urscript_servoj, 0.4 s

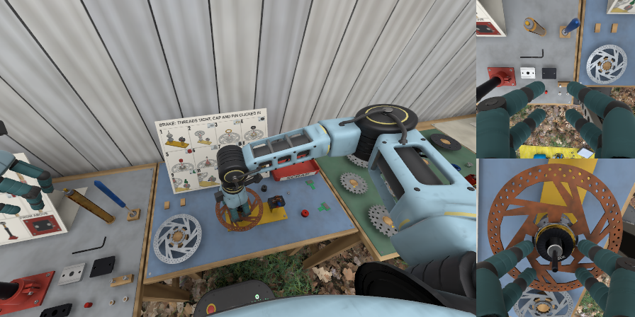R joints 89 29 -104 116 -98 77 72, 364 -53 883, 0 0 -100, -96 -27 0, 49, tips 18 -32 131, 19 33 131, -19 32 131, -19 -32 131. L joints 149 82 -127 119 -73 105 -53, 369 352 1098, 0 0 -100, 0 -100 0, 24, tips 19 20 131, 19 -20 131, -19 -20 131, -19 20 131. Torso joints 701. Base. Camera 129 -15 1398, 64 -14 -76, -21 -98 0
servoj([1.5471, 0.5140, -1.8220, 2.0258, -1.7100, 1.3474, 1.2555]) # right
rq_move(144) # right
set_thumb([0.018, -0.032, 0.131]) # right
set_index([0.019, 0.033, 0.131]) # right
set_middle([-0.019, 0.032, 0.131]) # right
set_ring([-0.019, -0.032, 0.131]) # right
servoj([2.5935, 1.4259, -2.2149, 2.0753, -1.2746, 1.8320, -0.9277]) # left
rq_move(201) # left
set_thumb([0.019, 0.020, 0.131]) # left
set_index([0.019, -0.020, 0.131]) # left
set_middle([-0.019, -0.020, 0.131]) # left
set_ring([-0.019, 0.020, 0.131]) # left
set_torso([0.701])
set_base([0.000, 0.000, 0.0000])

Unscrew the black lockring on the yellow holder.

servoj([1.5080, 0.5210, -1.7754, 1.9737, -1.7147, 1.3765, 2.0030]) # right
rq_move(145) # right
set_index([0.019, 0.032, 0.131]) # right
servoj([2.5948, 1.4249, -2.2138, 2.0736, -1.2731, 1.8335, -0.9281]) # left
set_index([0.019, -0.020, 0.132]) # left
set_middle([-0.019, -0.020, 0.132]) # left
set_base([0.000, 0.000, -0.0001])
